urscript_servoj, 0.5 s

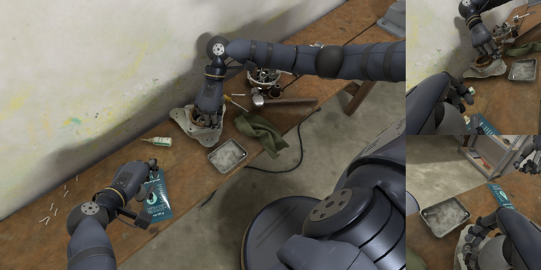R joints 53 2 -52 59 79 -90 -65, 493 61 68, -17 -5 -98, -38 92 2, 13, tips 15 33 124, 24 61 125, 6 60 125, -10 40 66, -21 39 59. L joints 19 82 -40 100 137 -46 -66, 436 335 122, -2 -35 -94, -60 75 -27, 7, tips 18 -31 106, 18 -63 107, 6 -43 74, -10 -40 66, -21 -39 60. Torso joints 628. Base. Camera 137 405 783, 41 -33 -85, -66 -75 -3
servoj([0.9259, 0.0272, -0.9162, 1.0315, 1.3863, -1.5747, -1.1364]) # right
rq_move(222) # right
set_thumb([0.015, 0.033, 0.124]) # right
set_index([0.024, 0.061, 0.125]) # right
set_middle([0.006, 0.060, 0.125]) # right
set_ring([-0.010, 0.040, 0.066]) # right
set_little([-0.021, 0.039, 0.059]) # right
servoj([0.3284, 1.4369, -0.7014, 1.7441, 2.3914, -0.7979, -1.1552]) # left
rq_move(236) # left
set_thumb([0.018, -0.031, 0.106]) # left
set_index([0.018, -0.063, 0.107]) # left
set_middle([0.006, -0.043, 0.074]) # left
set_ring([-0.010, -0.040, 0.066]) # left
set_little([-0.021, -0.039, 0.060]) # left
set_torso([0.628])
set_base([0.000, 0.000, 0.0000])

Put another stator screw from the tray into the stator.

servoj([0.8624, 0.0619, -0.9290, 1.3408, 1.2782, -1.4908, -0.8398]) # right
rq_move(242) # right
set_thumb([0.015, 0.039, 0.123]) # right
set_index([0.024, 0.057, 0.125]) # right
set_middle([0.006, 0.057, 0.124]) # right
set_ring([-0.010, 0.040, 0.064]) # right
set_little([-0.021, 0.039, 0.057]) # right
servoj([0.3280, 1.4374, -0.7013, 1.7441, 2.3923, -0.7979, -1.1559]) # left
rq_move(235) # left
set_index([0.018, -0.062, 0.107]) # left
set_base([0.000, 0.000, 0.0003])
